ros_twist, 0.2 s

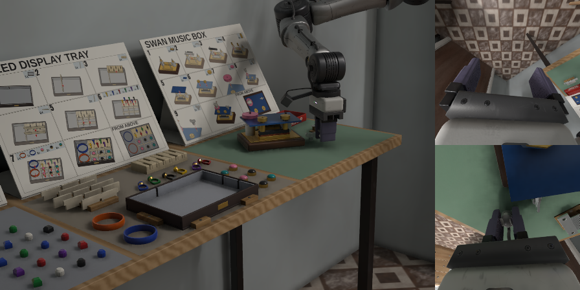R 433 -500 28, 0 0 -100, -93 -37 0, 20. L 497 -48 232, 0 0 -100, 0 -100 0, 94. Base. Camera 1998 -544 479, -95 -14 -29, -14 99 -3

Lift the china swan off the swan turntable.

right_twist: {linear: {x: 0.000, y: 0.001, z: -0.017}, angular: {x: 0.00, y: 0.00, z: 0.00}}
right_gripper: {position: 0.000}
left_twist: {linear: {x: 0.000, y: 0.000, z: 0.000}, angular: {x: 0.00, y: 0.00, z: 0.00}}
left_gripper: {position: 0.094}
cmd_vel: {linear: {x: 0.000, y: 0.000}, angular: {z: 0.00}}
